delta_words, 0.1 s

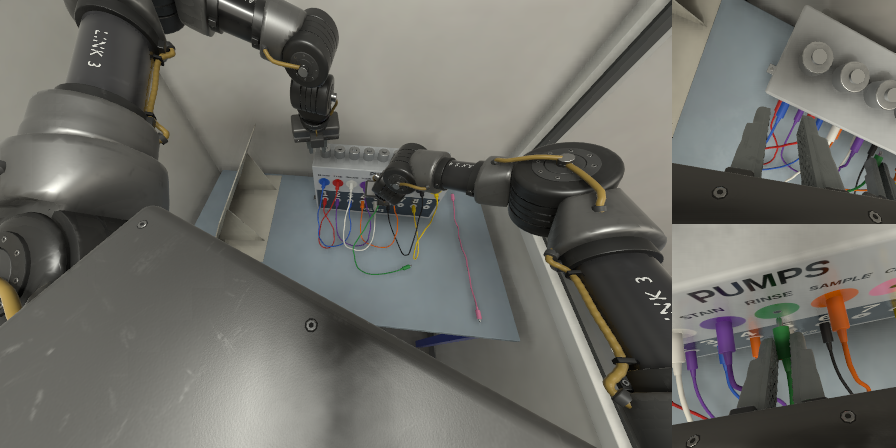R 146 584 482, 6 82 57, 99 0 -10, 12. L -53 430 520, -4 93 36, 99 -1 13, 25. Base. Head 28 58. Camera 1611, 0 85 53, 100 0 0

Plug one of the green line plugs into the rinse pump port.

R right 1 down 1 away 4 close 12 L right 0 B500500500 E500499
